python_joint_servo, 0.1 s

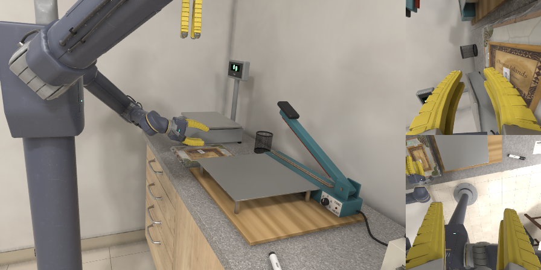R joints 132 48 -87 117 -98 134 -139, 381 -234 496, 0 0 -100, -25 -97 0, 110. L joints 44 36 -78 128 10 -108 -154, 587 141 102, 97 2 -26, -26 0 -97, 43. Camera 145 -1006 479, 34 89 -29, 94 -33 7
right.servo_j([2.301, 0.832, -1.518, 2.042, -1.706, 2.335, -2.427])
right.gripper.move(0.110)
left.servo_j([0.760, 0.635, -1.366, 2.242, 0.177, -1.882, -2.696])
left.gripper.move(0.043)

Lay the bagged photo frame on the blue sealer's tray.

left.servo_j([0.749, 0.635, -1.385, 2.216, 0.140, -1.856, -2.683])
left.gripper.move(0.042)
